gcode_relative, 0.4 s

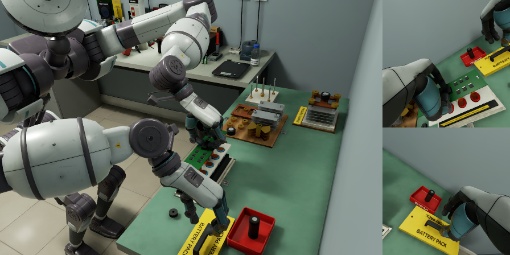R 830 -259 103, 0 0 -100, 100 -3 0, 28, tips 21 34 154, 33 82 154, 9 82 154. L 728 -11 124, 5 1 -100, -100 -4 -5, 3, tips 24 -41 133, 27 -72 135, 9 -56 79. Base. Camera 1040 -680 674, -40 74 -54, 89 45 -5

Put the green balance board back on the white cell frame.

T1 G91 G1 X0.0 Y0.0 Z0.0 A0.0 B0.0 C0.0 S27.9
T2 G91 G1 X1.0 Y0.6 Z-6.9 A0.0 B0.0 C0.0 S0.0
